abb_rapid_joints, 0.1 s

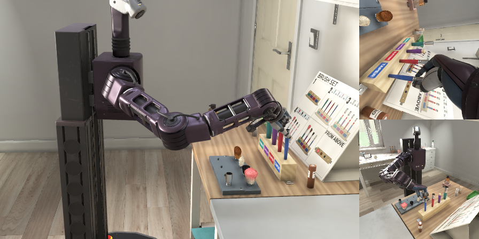R joints 67 51 -48 77 104 -65 -92, 614 -228 145, 65 10 -76, -8 99 6, 3, tips 11 27 104, 13 49 106, 5 38 53, -8 36 47, -18 35 43. Torso joints 558. Base. Camera 351 -1564 637, -5 95 -32, 100 6 1
MoveAbsJ [67.5,51.1,-48.0,77.2,103.7,-65.2,-92.1], vmax, fine, tool0;
g_MoveTo 3.5;
Set_thumb [11.3,27.4,104.1];
Set_index [13.2,48.7,105.6];
Set_middle [5.3,38.1,53.3];
Set_ring [-8.5,36.1,47.1];
Set_little [-18.5,35.2,42.8];
Set_torso [557.8];
Set_base [0.0,0.0,0.0];

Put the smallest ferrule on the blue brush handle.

MoveAbsJ [67.4,51.0,-48.0,77.1,103.7,-65.1,-92.1], vmax, fine, tool0;
g_MoveTo 9.2;
Set_thumb [11.3,23.0,104.1];
Set_index [12.2,53.8,105.6];
Set_middle [5.3,38.1,54.2];
Set_ring [-8.6,36.2,46.9];
Set_little [-18.1,35.3,43.4];
Set_base [0.0,-0.1,0.0];
